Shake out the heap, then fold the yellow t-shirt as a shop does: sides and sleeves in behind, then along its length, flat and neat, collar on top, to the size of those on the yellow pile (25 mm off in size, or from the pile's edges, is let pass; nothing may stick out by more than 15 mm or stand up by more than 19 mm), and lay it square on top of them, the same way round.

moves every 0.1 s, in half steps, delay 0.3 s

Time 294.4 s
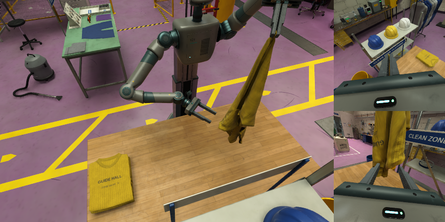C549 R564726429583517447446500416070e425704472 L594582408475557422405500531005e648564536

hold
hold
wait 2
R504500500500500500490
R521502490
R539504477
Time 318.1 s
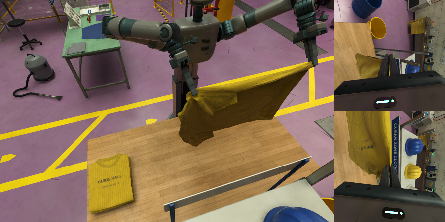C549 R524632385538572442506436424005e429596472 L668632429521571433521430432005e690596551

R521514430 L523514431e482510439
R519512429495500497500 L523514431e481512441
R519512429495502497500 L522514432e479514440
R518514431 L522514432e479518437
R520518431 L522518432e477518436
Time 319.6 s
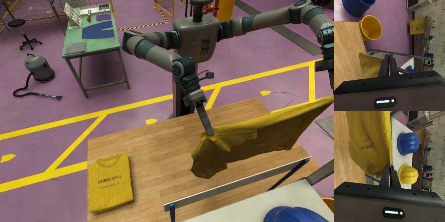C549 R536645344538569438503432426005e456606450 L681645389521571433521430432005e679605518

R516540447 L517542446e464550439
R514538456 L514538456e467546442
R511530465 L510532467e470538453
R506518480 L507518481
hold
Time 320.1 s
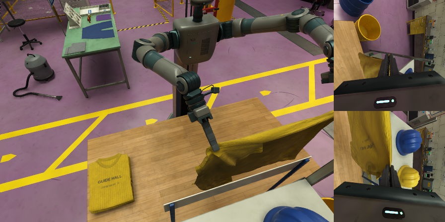C549 R540652331538569439504433426005e467613444 L685652376521571433521430432005e673612507

hold
hold
R497498505498500499500
hold
hold
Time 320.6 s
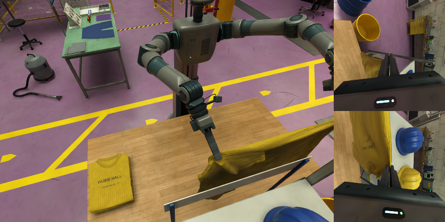C549 R542657325538569438503432427005e472617441 L687657370521571432521429432005e671615502

hold
hold
hold
hold
hold
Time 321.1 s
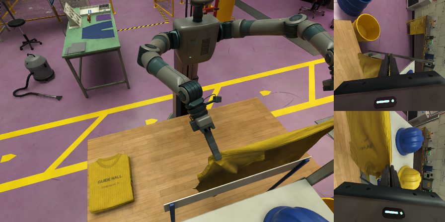C549 R542657325538568438503432427005e472618441 L687657370521571433521429433005e670616502

hold
hold
hold
hold
hold
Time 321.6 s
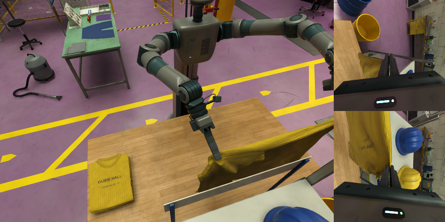C549 R542657325538568438503432427005e472618441 L687657370521571432521429433005e671616502

hold
hold
hold
hold
hold
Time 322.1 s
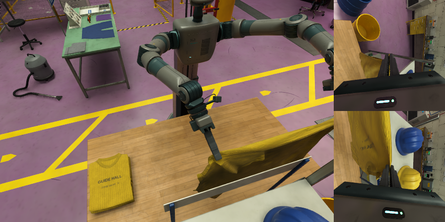C549 R542657325538568438503432427005e472618441 L687657370521571432521429433005e670616502

hold
hold
hold
hold
hold
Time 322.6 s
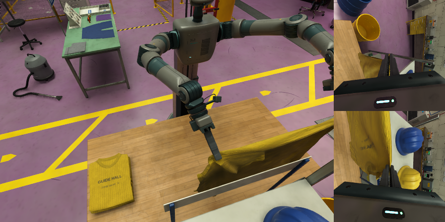C549 R542657325538568438503432427005e472618441 L687657370521571432521429433005e671616502

hold
hold
hold
hold
hold
R497498505 L497500505
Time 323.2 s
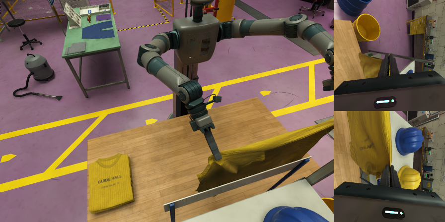C549 R542657325538568438503432427005e472618441 L687657370521571432521429433005e671616502

R496506512 L495508513
R493520521 L493522521500502500500
R489538535 L490538536
R487552547 L484554548
R481560558 L481562558
R480564564 L478566563
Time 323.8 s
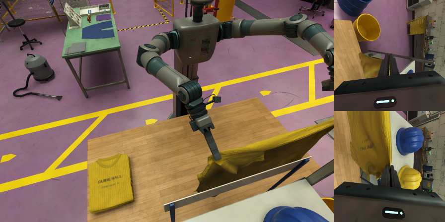C549 R541658326538568438503432427005e470618442 L687658370521571432521429433005e672616503

R480562569 L478564568
R479562570 L479562570
R480562573 L478560572e533506540
R477562574e446520513 L478560572e536520539
R477558574e446526513 L478560572e541532539
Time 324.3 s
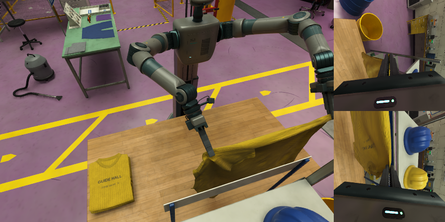C549 R539668334538568437503431427005e458617445 L684669379521570432520429433005e680616512

R478558572e449528512 L478560572e541542537
R478558572e453522512 L476560571e541552537
R478558572 L476558571e540552536
R478558572 L478560572501500503500
R480558573502498501500e456538511 L480558573502500505500
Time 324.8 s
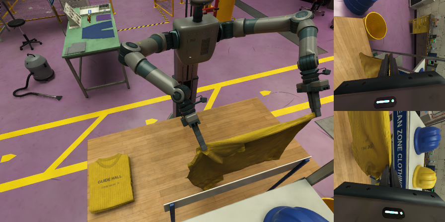C549 R534682349538568437503431427005e446619448 L680682394521570432520429432005e688619521

R479560575e454552510 L478558572
R477560574504498502500e456552511 L478558572502500505500e531552536
R478558572 L476560573503500504500e529554535
R476558571504500500500 L478558572504500505500e528552537
R478558572 L480558573504500505500
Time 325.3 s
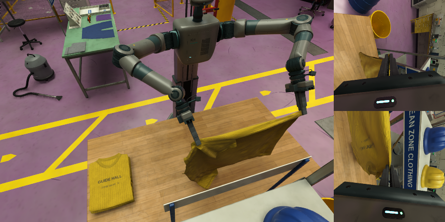C549 R531692361538568438503432427005e436625452 L676693406520571432521430432005e696628530

R477560574504500500500 L478560572503500506500e524554537
R479560575504498502500 L478558572
R478560572504498502500 L477560574502500505500
R478558572504498502500 L478558572502500505500e518554539
R478558572 L478560572e516558538
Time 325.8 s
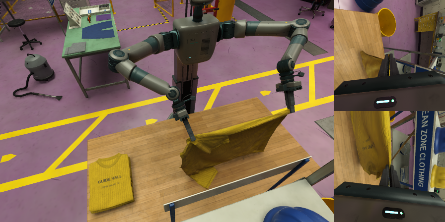C549 R526704375538570439504433426005e428633455 L672705419518573434523431431005e701638538

R478558572504500500500 L478560572503500506500e515568540
R478560572e483526511 L478560572e514572543
R478558572504498502500e477534515 L478558572e513568545
R478560572504498502500e477536515 L477558574503500504500e510568546
R478558572504498502500e475546518 L477558574502500505500e506566548
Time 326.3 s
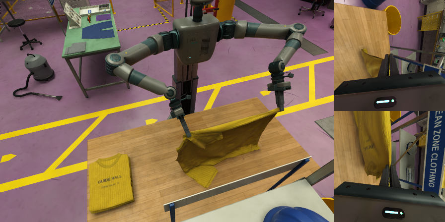C549 R522717390538572442505435424005e421640458 L667718434515574435525433430005e705649546

R477560574e471556521 L478560572503500506500e507562551
R477558574504498500500e472556524 L478560572e502564548
R476560573 L478558572503500504500e501562550
R476558571 L478558572503500504500e499564554
R478560572504500502500 L478558572502500505500e496558555
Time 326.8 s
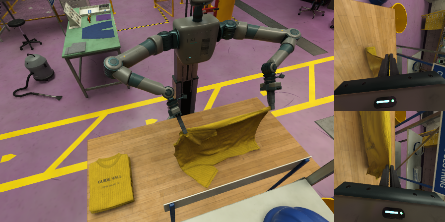C549 R518728402538573443506437423005e416648462 L663728446513576436527435429005e707662556

R478558572504500502500 L478560572503500506500e497554557
R479558570e481548524 L480560573e496550556
R478558572504498500500e479552527 L480560573503500504500e492548554
R477558569 L479558570503500504500e492546554
R481550562 L479550561503500504500e492538545
